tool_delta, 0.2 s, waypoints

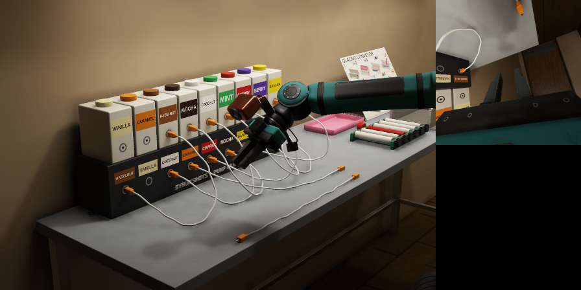R 52 509 1481, -67 62 -41, 52 -1 -86, 25. Camera 700, 0 30 95, 100 2 0

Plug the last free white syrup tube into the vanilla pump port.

R553551536479495482500
